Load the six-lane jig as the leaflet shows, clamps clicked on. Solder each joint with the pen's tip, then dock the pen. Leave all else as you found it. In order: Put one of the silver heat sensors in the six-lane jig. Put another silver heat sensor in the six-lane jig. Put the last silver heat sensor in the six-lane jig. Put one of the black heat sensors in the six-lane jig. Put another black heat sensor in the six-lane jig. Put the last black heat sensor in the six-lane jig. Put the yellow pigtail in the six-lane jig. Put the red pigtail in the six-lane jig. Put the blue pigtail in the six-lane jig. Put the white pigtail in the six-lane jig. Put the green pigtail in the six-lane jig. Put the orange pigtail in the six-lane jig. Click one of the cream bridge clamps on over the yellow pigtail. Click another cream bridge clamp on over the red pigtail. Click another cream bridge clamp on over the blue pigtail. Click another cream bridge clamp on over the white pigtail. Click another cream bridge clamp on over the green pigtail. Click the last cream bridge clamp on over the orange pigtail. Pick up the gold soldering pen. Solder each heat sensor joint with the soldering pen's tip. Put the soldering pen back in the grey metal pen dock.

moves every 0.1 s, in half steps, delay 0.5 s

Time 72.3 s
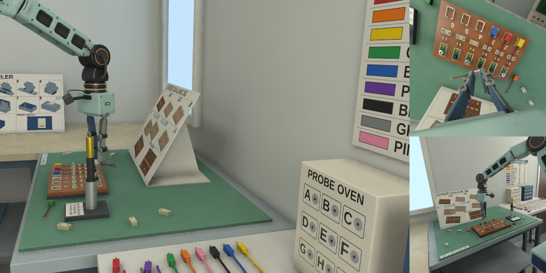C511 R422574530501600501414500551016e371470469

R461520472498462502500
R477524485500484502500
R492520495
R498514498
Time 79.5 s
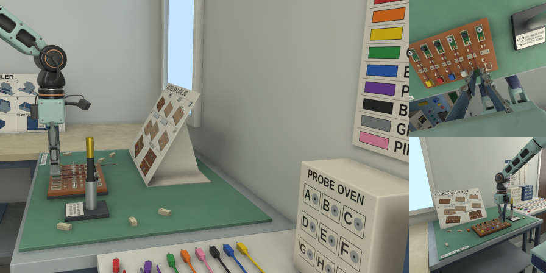C511 R403577503499600500531500405012e345461457

R498504498
R498506498
R500508500
R500506500
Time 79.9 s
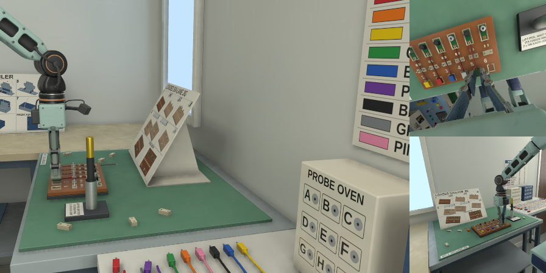C511 R403579504499600501532501405012e346461457

R500506500
R500506500500498498500
hold
R500502500500500500500
hold
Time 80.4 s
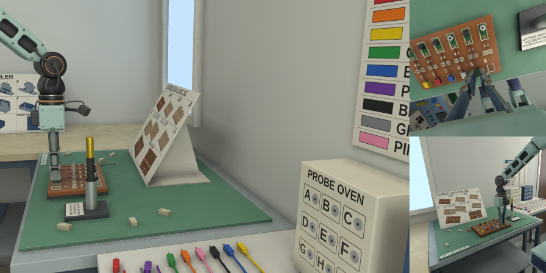C511 R403580503500600501532501405012e347461457

hold
R500500500500500500510
R500500500500500500509
hold
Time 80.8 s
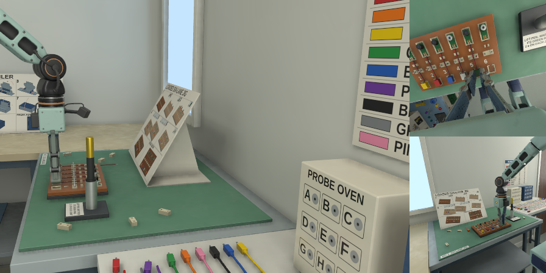C511 R403581503500600501533501405012e347461457

hold
R501486508
R504460523
R506454553500498500500
